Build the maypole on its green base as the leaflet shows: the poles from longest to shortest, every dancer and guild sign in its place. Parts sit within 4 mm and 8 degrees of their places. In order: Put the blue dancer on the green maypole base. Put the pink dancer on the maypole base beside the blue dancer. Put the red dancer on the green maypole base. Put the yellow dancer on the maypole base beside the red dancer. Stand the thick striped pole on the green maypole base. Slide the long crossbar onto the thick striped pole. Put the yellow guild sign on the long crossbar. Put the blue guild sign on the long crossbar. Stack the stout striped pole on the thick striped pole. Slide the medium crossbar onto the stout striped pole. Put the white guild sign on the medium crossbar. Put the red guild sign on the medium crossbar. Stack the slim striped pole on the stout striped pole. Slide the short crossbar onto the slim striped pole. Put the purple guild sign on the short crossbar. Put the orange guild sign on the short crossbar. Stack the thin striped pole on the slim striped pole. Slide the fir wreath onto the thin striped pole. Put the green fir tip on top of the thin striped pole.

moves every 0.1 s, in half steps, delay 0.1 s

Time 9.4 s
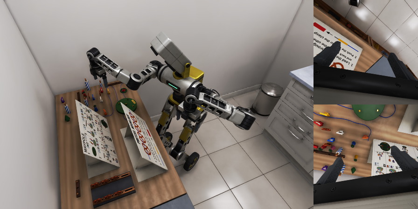C545 R405708512500600500571500430110e464684486 L538708421500600500572500430110e603681408

R505496527510502497500
R508492548517502496500
R515486570524502492500
R521478587532504489500
R531468599539506482500
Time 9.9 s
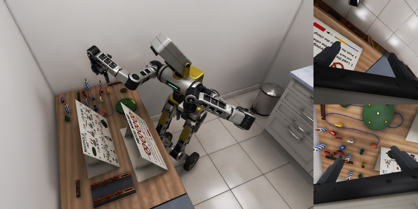C545 R408704527505598518570509429110e461685488 L538708421500600500572500430110e603681408

R544458606541508477500
R557446609543510471500
R570432605543514465500
R581420592543518460500e464514521
R591412577540520457500e464518521
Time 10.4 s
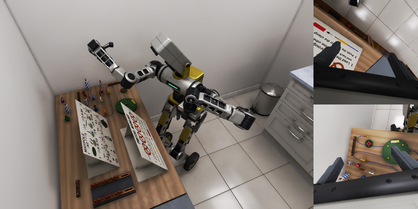C545 R424689554534580550566517427110e452687492 L538708421500600500572500430110e603681408

R597408555535524453500e466516522
R596404534529530451500e467514524
R591404513524534453500e467514526
R583408495519534456500e473516522
R572416478513534460500e475510522
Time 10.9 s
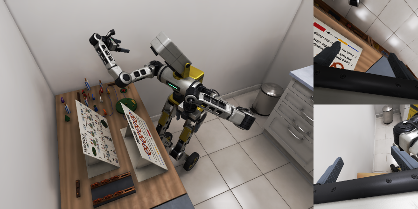C545 R446667562571548552553512416110e446690497 L538708421500600500572500430110e603681408

R559428469509534465500e477510521
R545440466506532472500e480512518
R533454468504526478500e484510515
R525468473502520484500e490508509
R516480480502514490500e493506506
